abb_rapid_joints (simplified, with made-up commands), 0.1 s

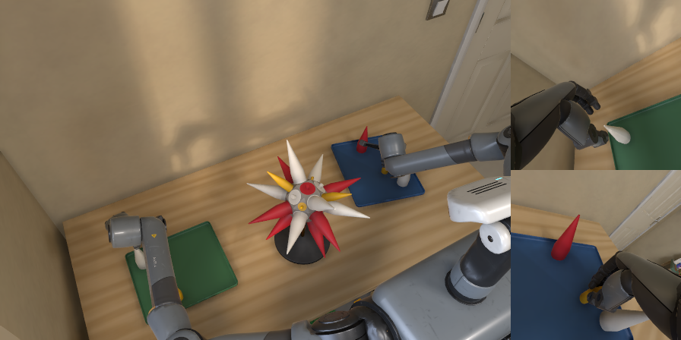R joints 64 68 -99 94 44 -66 123, 604 -391 58, 0 0 -100, 51 -86 0, 8, tips 17 33 123, 24 54 124, 6 60 125, -13 40 65. L joints 35 67 -37 77 60 -50 26, 673 494 162, 1 -1 -100, -99 -17 0, 44, tips 16 -16 124, 26 -77 125, 6 -78 125, -13 -40 67. Torso joints 735. Base. Camera -67 445 1253, 56 -27 -78, -47 -88 -3
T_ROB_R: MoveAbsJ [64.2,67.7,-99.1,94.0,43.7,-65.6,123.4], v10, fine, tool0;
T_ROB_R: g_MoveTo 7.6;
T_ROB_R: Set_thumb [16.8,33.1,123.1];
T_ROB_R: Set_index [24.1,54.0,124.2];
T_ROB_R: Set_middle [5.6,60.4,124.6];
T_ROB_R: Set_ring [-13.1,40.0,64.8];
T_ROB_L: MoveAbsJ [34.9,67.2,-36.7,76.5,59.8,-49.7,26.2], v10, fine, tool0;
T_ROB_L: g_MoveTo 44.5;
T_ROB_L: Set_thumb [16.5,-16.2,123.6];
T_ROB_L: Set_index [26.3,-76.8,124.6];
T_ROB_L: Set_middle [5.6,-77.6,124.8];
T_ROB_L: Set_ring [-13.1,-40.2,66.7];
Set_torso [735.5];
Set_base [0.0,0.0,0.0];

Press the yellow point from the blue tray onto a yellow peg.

T_ROB_R: g_MoveTo 0.0;
T_ROB_R: Set_thumb [20.0,57.2,113.8];
T_ROB_R: Set_index [23.1,43.5,119.9];
T_ROB_R: Set_middle [5.6,47.9,118.6];
T_ROB_R: Set_ring [-13.1,40.0,62.0];
T_ROB_L: Set_thumb [16.6,-16.8,123.6];
T_ROB_L: Set_index [26.3,-76.9,124.6];
T_ROB_L: Set_middle [5.6,-77.0,124.8];
T_ROB_L: Set_ring [-13.3,-40.3,66.2];
